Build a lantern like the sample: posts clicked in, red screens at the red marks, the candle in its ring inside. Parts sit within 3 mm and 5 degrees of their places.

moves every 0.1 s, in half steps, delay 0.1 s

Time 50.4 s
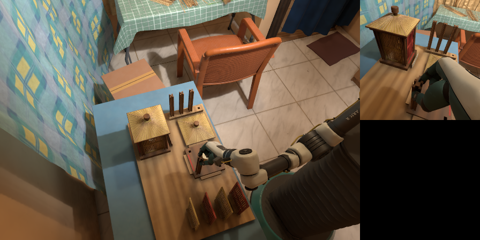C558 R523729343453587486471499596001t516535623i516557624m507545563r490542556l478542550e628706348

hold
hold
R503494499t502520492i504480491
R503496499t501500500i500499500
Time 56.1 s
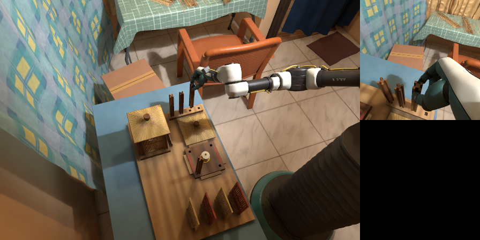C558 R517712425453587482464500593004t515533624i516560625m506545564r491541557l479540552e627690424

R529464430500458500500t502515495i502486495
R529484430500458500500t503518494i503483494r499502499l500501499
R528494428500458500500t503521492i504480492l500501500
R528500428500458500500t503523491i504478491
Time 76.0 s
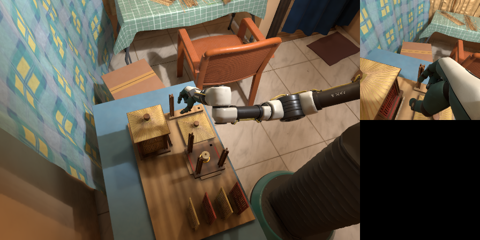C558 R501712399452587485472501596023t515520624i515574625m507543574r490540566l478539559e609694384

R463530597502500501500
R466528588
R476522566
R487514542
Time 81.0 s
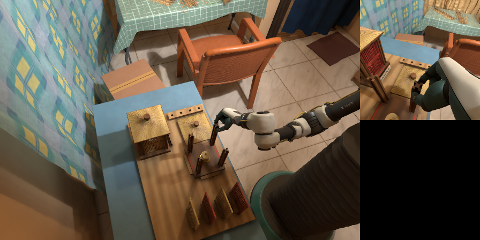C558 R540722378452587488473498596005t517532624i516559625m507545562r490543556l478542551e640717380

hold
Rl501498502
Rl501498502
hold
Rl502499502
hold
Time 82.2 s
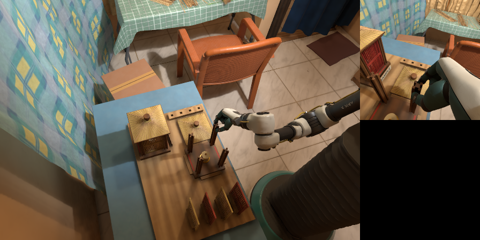C558 R540723378452587489470496595005t517532624i516559625m507545562r490543556l480538555e640717380

hold
R503500499502498501500
hold
hold
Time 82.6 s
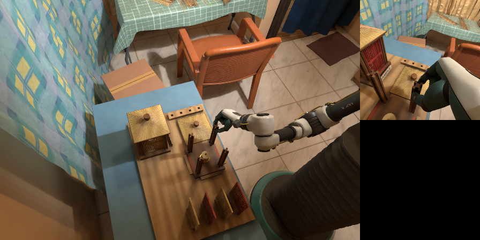C558 R540724378452587490468494594005t517532624i516559625m507545562r490543556l480538555e642717380

hold
R502500497
R502504497
R502508497
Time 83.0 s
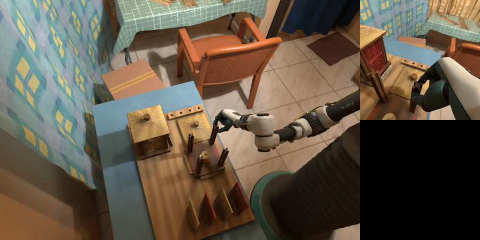C558 R540725378452587490468494595005t517532624i516559625m507545562r490543556l480538555e642717380

R503508499
hold
R501500498
hold
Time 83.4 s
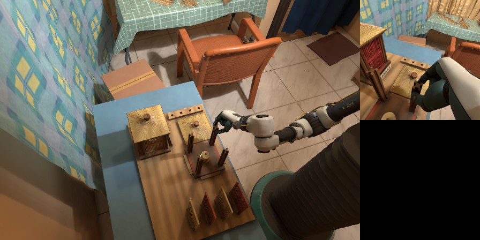C558 R540726378452587490468494595005t517532624i516559625m507545562r490543556l480538555e643718380

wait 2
R501500498
R500506500
R502516501498496499500
R502522501498494499500
R503528499501492498500
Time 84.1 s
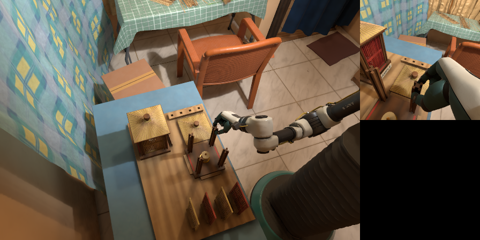C558 R540728378452587489467494594005t517532624i516559625m507545562r490543556l480538555e643718380

R504536498501494498500
R503534499
R501522498l500498502
hold
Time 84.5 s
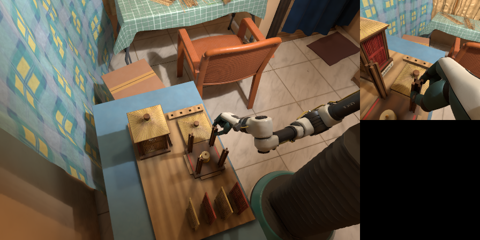C558 R540731378452587487464493593004t519533624i516559625m507545562r490543556l480538555e645718382

hold
R502508497501502496500l501499501
R503502495499506497500
R502496494499508497500
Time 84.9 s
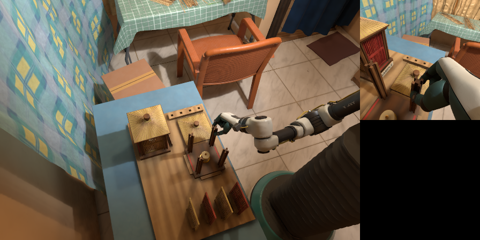C558 R540731378452587488464493593004t519533624i516559625m507545562r489543556l479536557e645718382

R501490496499508497500
hold
hold
R504494498
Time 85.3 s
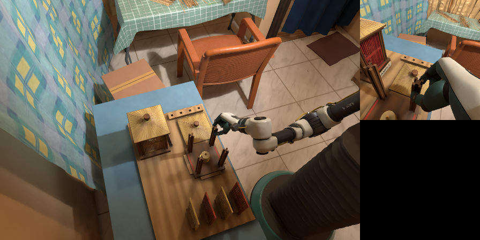C558 R540730378453588490468494595004t518533624i516559625m507545562r489543556l479536557e643718380

hold
hold
R504502498499498502500t497505499i501494498m499498511r501497509l500503502
R504508498499496502500t498513496i502486495m499498508r501498507l500503501
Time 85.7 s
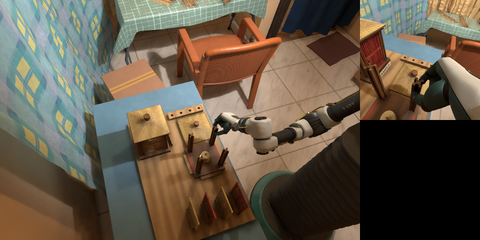C558 R540730378453588490468494595004t518533624i516559625m507545562r489543556l479536557e643718380

R504512498t500519493i504480492m500499503r500500503l501502499
R503514499500496500500t501522492i504478491m500500497r500500497l501501497
R501520498500494500500t501525490i504474488r500500497
R501528498501492498500t500528488i503470485m500500497r500500497l500500497
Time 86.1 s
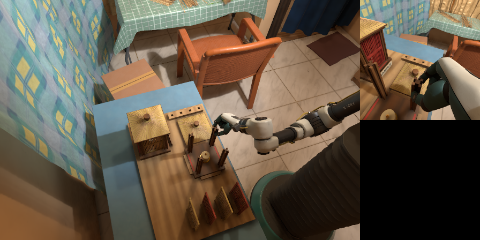C558 R540731378451587488466494594002t519534623i519559626m506543568r490541560l480539556e645718381

R501534498499494497500t501531485i504466481m500500497r500501497l500500498
R503540499499494494500t501535482i505463478l500501498
R501538498t502537480i507460475m500501498l500501498
Rr499501499
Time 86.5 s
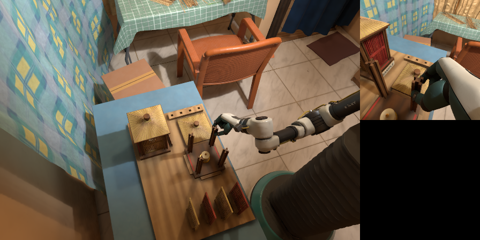C558 R540732378451586486462493592000t519536623i517559625m506543565r490541557l479539553e647719383

Rr499501499l500501499
Rm500501499l500501499
hold
R501528496500502493500
R501516498500504493500r500501499l500501499
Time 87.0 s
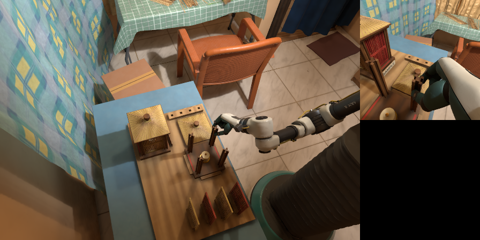C558 R540733378451586485461493592001t519536623i517559625m506545563r490542556l478541552e647719384

R501506498499506494500
R501494498499506497500
R501490498499506497500
hold
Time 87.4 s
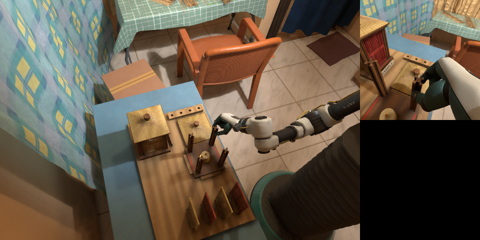C558 R540732378453587487464494593001t517536623i516558625m506545563r490543555l478542551e645718382

hold
hold
Rt502520492i504478491
R501496498t500499500i500499500
Rt500498500i500502500
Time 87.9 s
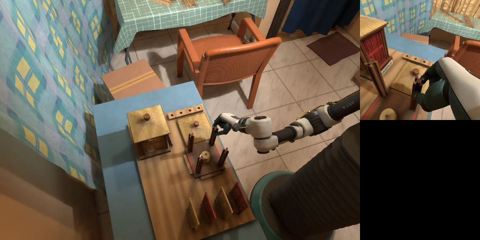C558 R540732378453587487465495593003t516534623i515559625m506545563r490543555l478542551e645718382

Rt501497500i501504500
Rt500491500i500510499m500500502r500499502l500499501
R503496499t500486500i500514499m500501504r500496504l501497503
R503486499t499489501i499510500m500500506r500499505l501498505
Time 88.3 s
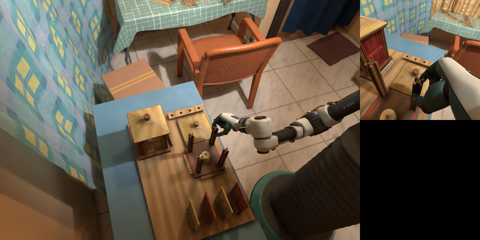C558 R540732378453587487465495593017t516525623i516570625m506545565r490541557l478540552e645718382

R503474499t499495501i499504501m500500506r500499504
R502454497m500499505r500500506
R502442497i500499500m500499504l500500502
R501444498m500499504r500500504
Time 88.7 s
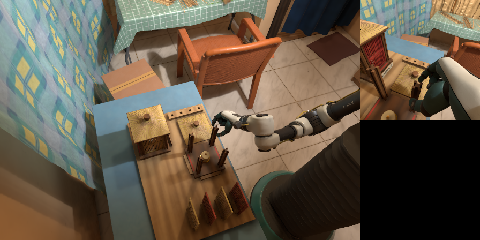C558 R540726378453587487465495593025t515520624i515574626m506545571r490540563l478539556e644718382

R501460498r500500502l500500502
R501478498l501500502
hold
Rl501500502
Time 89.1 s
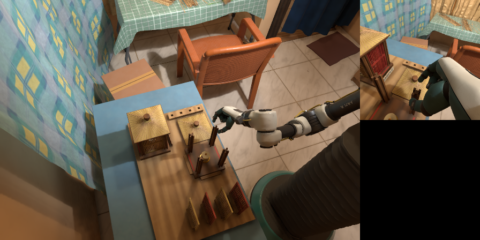C558 R540719378453587487465495593024t515520624i515574625m506544574r490540566l479539558e640717381

Rl500500501
hold
hold
hold
R501498498
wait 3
Ri500501501m500500501
Rt499493502i501510502m499500512
Rt499481501i502520501m498510532
Rt500473499i505524499m498539546
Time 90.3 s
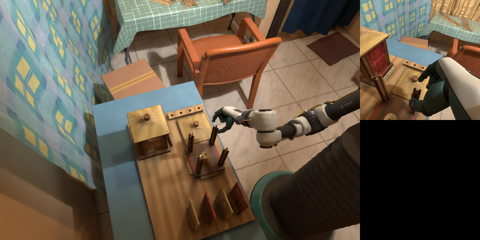C558 R540719378453587487465495593026t515518625i515577626m506543577r490540566l478539560e640717381

Rt500476497i507522497m499559537
Ri506513497m502546517
Rt500493498m502528502
hold
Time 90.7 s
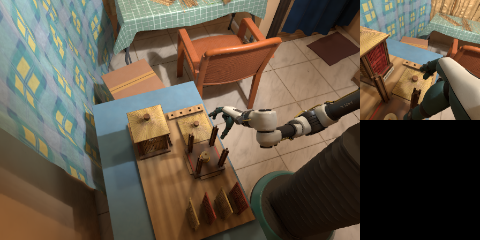C558 R540719378453587487465495593096t515489623i523605624m505598625r490540566l478539560e640717381

Rm500506500
hold
hold
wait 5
R502484497t500517501i500483501m500488500
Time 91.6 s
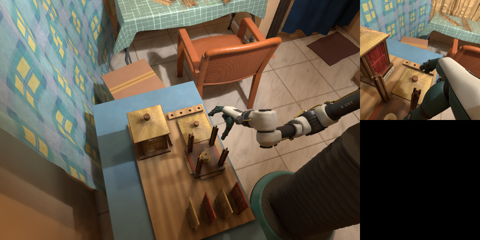C558 R540719378453587487465495593096t515488623i523606624m506607625r490540566l478539560e640717381

R500470493500496500500
R498454477500486500500t500515501i500485501m500488500
R496450459501476498500t500513500i500487500m500488500
R492460442501468498500t500514500i500487500m500488500
